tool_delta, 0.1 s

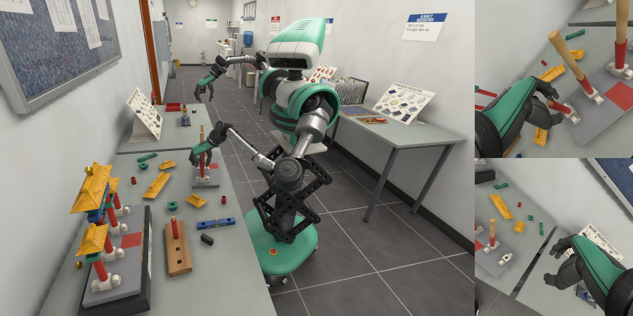R -171 357 1275, 0 100 0, -95 0 -30, 41, tips 15 19 124, 24 75 125, 6 75 125, -10 40 66, -21 39 59. L -147 552 898, -1 100 2, 100 2 -8, 31, tips 15 -24 125, 24 -70 126, 6 -70 125, -10 -41 64, -22 -40 57. Base. Camera 672, 2 50 87, 100 -3 0

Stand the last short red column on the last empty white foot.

R500500500500500500499t500500500i500499500r500500499l499500499 L500499466500500500503t500502500i500498500m500498500r500500500l501500501 B500500500
